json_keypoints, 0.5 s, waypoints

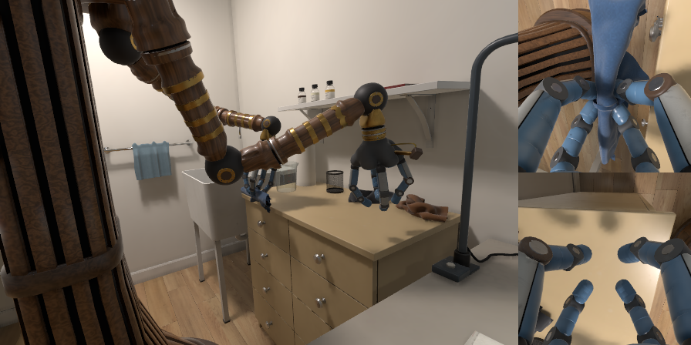R 645 -326 259, 17 0 -99, -69 71 -12, 50, tips 0 -35 179, 35 0 179, 0 35 179, -35 0 179. L 500 157 220, -34 2 -94, 71 66 -24, 20, tips 0 22 179, 19 -2 178, 2 -18 178, -20 2 179. Base. Camera 0 -781 494, 48 86 -18, 86 -50 -7
{"right": {"points": [624.7, -325.6, 377.5, 669.6, -350.9, 263.6, 621.1, -301.3, 254.9], "thumb": [0.0, -35.0, 178.6], "index": [35.1, 0.1, 178.6], "middle": [0.0, 34.5, 179.0], "ring": [-35.3, -0.3, 178.9]}, "left": {"points": [541.1, 154.5, 332.4, 513.9, 170.1, 214.8, 485.8, 143.6, 224.5], "thumb": [0.0, 21.8, 178.6], "index": [19.2, -2.0, 178.5], "middle": [1.9, -17.6, 178.1], "ring": [-20.1, 1.7, 178.6]}, "base": [0.0, 0.0, 0.000]}

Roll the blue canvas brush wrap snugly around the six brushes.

{"right": {"points": [624.5, -325.7, 377.6, 669.6, -351.0, 263.7, 620.8, -301.1, 255.0], "thumb": [0.0, -35.4, 178.7], "index": [35.2, 0.2, 178.6], "middle": [0.0, 34.4, 179.1], "ring": [-35.2, -0.4, 178.9]}, "left": {"points": [539.1, 157.0, 302.8, 506.9, 167.8, 187.1, 489.0, 151.0, 193.2], "thumb": [0.0, 19.5, 177.6], "index": [15.7, 0.0, 176.6], "middle": [0.4, -14.4, 176.6], "ring": [-16.3, -0.2, 177.1]}}
